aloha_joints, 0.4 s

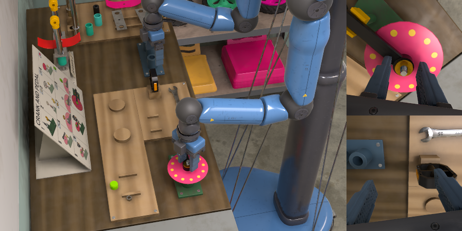R joints 12 -4 114 0 -109 -22, 393 -283 974, 0 0 -100, -17 99 0, 88. L joints -2 -9 111 0 -102 34, 379 208 933, 0 0 -100, -54 84 0, 40. Torso joints 828. Base. Camera 644 1333 2295, -14 -69 -71, -98 20 -1
[-0.026, -0.156, 1.932, -0.002, -1.775, 0.597, 0.42, 0.214, -0.079, 1.985, 0.003, -1.907, -0.384, 0.94, 0.828, 0.000, 0.000, 0.000]

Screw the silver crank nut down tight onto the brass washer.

[-0.009, -0.062, 1.928, -0.001, -1.865, 0.734, 0.42, 0.213, -0.076, 1.982, 0.003, -1.907, -0.382, 0.94, 0.828, 0.000, 0.000, 0.000]
